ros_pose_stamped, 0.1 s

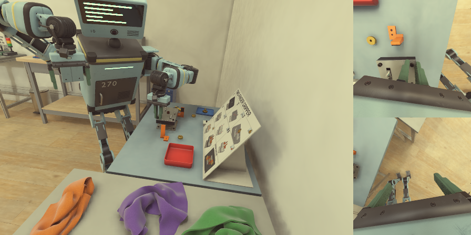R 408 -288 293, 0 0 -100, 0 -100 0, 110. L 483 78 91, 0 0 -100, -85 -52 0, 16. Base. Camera 1234 -396 531, -70 56 -45, 60 80 7
right_pose: {position: {x: 0.4075, y: -0.2880, z: 0.2927}, orientation: {x: -1.000, y: 0.000, z: -0.001, w: 0.000}}
right_gripper: {position: 0.1100}
left_pose: {position: {x: 0.4834, y: 0.0775, z: 0.0906}, orientation: {x: 0.873, y: -0.488, z: 0.000, w: 0.001}}
left_gripper: {position: 0.0155}
base: {forward: 0.0000, left: 0.0000, turn_left: 0.000}

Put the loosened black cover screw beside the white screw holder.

right_pose: {position: {x: 0.4074, y: -0.2880, z: 0.2932}, orientation: {x: -1.000, y: 0.000, z: -0.001, w: 0.000}}
left_pose: {position: {x: 0.4834, y: 0.0775, z: 0.0916}, orientation: {x: 0.720, y: -0.694, z: 0.000, w: 0.001}}
base: {forward: 0.0001, left: 0.0000, turn_left: 0.000}
